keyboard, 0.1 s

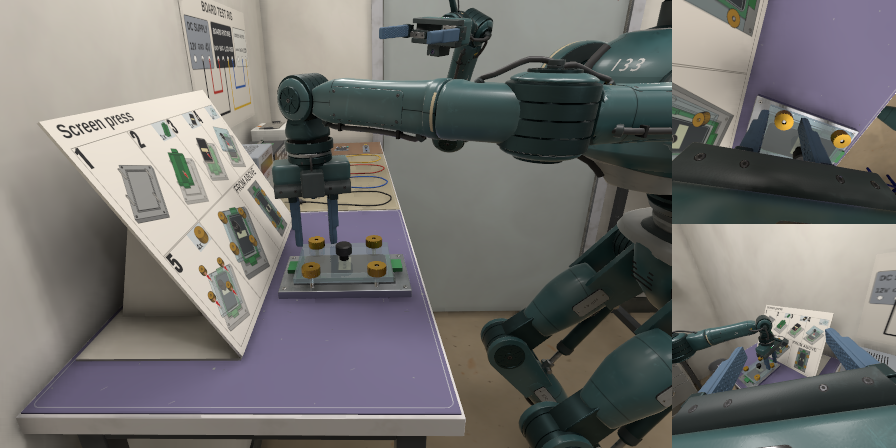R 136 -39 839, -78 7 -62, -62 -13 77, 110. L -42 254 586, 1 100 1, 100 -1 10, 42. Base. Camera 304, -2 37 93, 100 4 0

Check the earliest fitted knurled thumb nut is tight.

L> d7 r6
